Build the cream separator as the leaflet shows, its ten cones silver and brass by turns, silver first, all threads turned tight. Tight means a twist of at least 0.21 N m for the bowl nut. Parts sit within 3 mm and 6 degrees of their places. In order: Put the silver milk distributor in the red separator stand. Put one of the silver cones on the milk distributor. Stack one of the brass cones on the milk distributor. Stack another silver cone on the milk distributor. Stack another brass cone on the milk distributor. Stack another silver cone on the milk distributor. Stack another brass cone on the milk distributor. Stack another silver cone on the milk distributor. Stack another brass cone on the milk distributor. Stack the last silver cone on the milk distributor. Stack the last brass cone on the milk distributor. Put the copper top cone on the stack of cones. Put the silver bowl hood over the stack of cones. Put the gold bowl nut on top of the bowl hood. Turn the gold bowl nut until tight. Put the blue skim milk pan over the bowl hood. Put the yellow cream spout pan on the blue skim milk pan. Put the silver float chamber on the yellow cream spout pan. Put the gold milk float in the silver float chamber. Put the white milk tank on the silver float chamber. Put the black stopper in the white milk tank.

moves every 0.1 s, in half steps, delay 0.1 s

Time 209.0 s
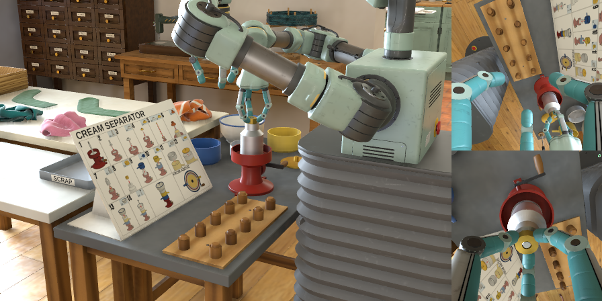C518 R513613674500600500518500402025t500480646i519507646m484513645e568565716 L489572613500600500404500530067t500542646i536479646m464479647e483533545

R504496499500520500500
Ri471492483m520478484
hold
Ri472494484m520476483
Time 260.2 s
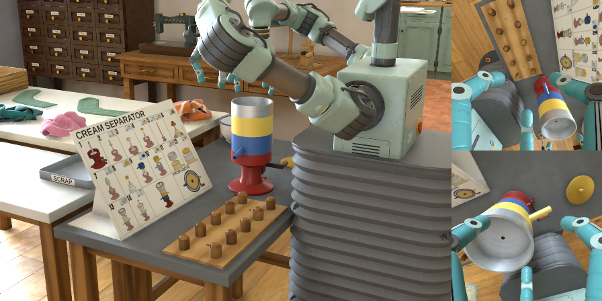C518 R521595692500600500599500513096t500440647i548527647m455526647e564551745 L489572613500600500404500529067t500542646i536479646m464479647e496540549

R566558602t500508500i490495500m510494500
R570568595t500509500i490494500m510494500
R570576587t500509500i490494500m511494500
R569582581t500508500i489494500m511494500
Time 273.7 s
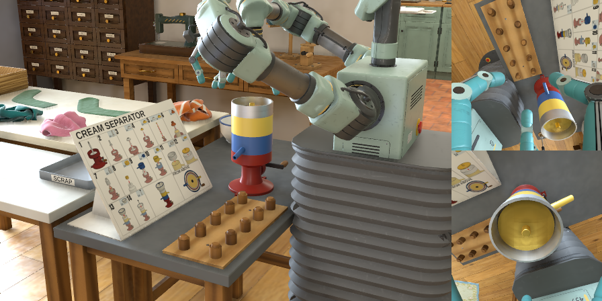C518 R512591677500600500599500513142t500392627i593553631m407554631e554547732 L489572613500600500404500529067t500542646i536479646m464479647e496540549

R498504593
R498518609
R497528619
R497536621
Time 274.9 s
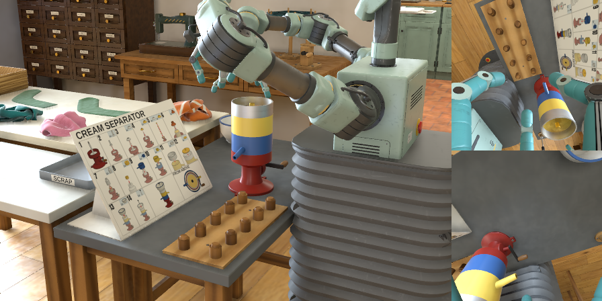C518 R510610735500600500599500513142t500392627i594555630m407553631e577560757 L489572613500600500404500529067t500542646i536479646m464479647e496540549

R496552615
R496554615
R496554615
R498554615
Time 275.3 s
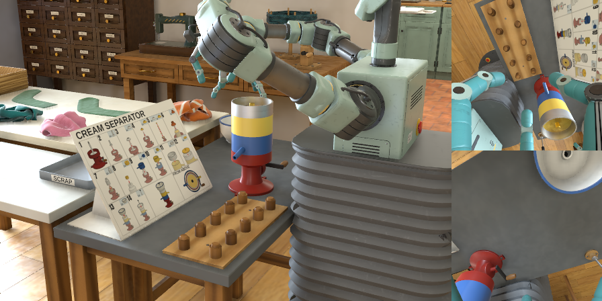C518 R510620756500600499599500513142t500392627i594555630m407553631e580566760 L489572613500600500404500529067t500542646i536479646m464479647e496540549

R497554613
R497556611
R495558611
R496560607
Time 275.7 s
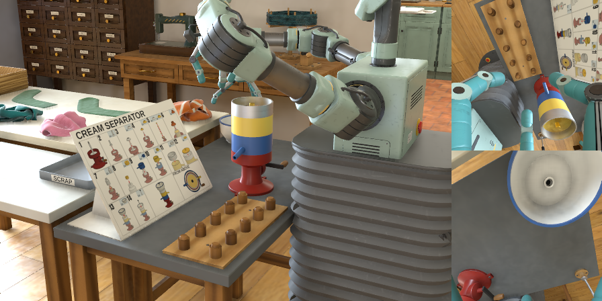C518 R509630775500600499599500513142t500392627i594555630m407553631e578572761 L489572613500600500404500529067t500542646i536479646m464479647e496540549

R498556599
R499548582
R500538560
R500528537
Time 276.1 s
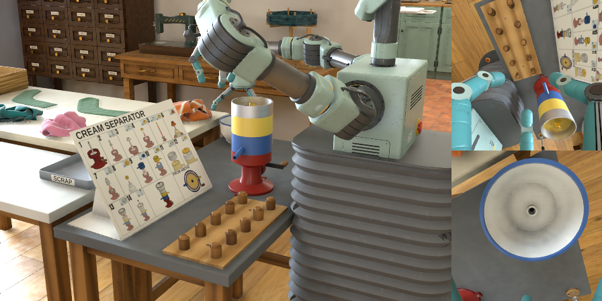C518 R508639791500600499599500513142t500392627i594555630m407553631e571578758 L489572614500600500404500529067t500542646i536479646m464479647e496540549

R501516519
hold
hold
hold
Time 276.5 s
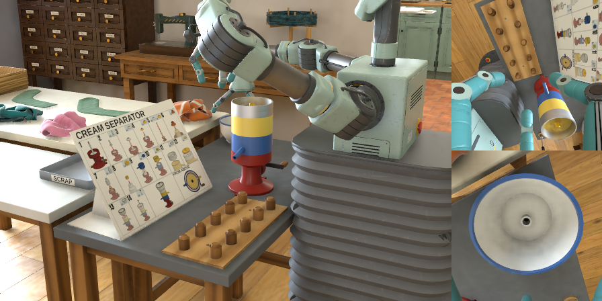C518 R508642794500600500599500513142t500392627i594555630m407553631e569580757 L489572613500600500404500529067t500542646i536479646m464479647e496540549

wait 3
R503496495
hold
R503496495
hold
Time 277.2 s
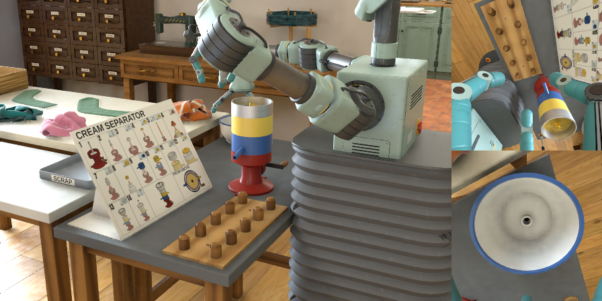C518 R508642793500600500599500513142t500392627i594555630m407553631e569580757 L489572613500600500404500529067t500542646i536479646m464479647e496540549

hold
R503514497
R503532497
R505544497
R505540497
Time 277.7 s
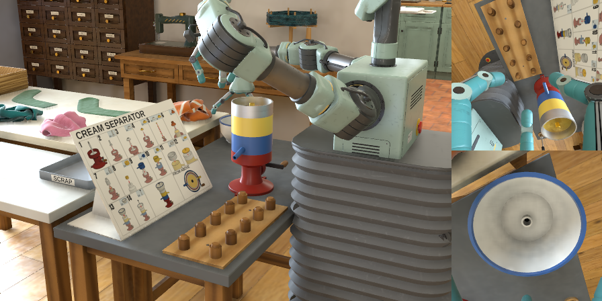C518 R508645793500600500599500513142t500392627i594555630m407553631e569582757 L489572613500600500404500529067t500542646i536479646m464479647e496540549

R503526497
hold
R503500497
hold
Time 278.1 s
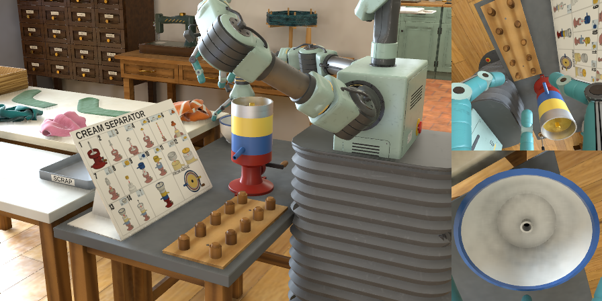C518 R508650793500600500599500513142t500392627i594555630m407553631e570584758 L489572613500600500404500529067t500542646i536479646m464479647e496540549

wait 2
Rt500510509i492495506m508495506
Rt500513511i489493508m511494508
Rt500512510i489493508m511494508
Rt500512509i491495507m509495507
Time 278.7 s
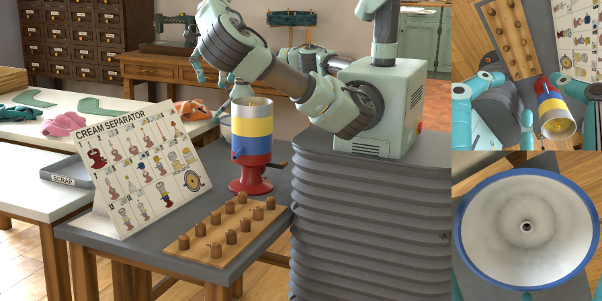C518 R508650793500600500599500513142t500402636i587550635m415549636e570584758 L489572613500600500404500529067t500542646i536479646m464479647e496540549

Rt500511507i489494508m510494507
Rt500500499i498499501m502499501
Rt500506502i489494505m512493506
Rt500514505i478487508m524486509
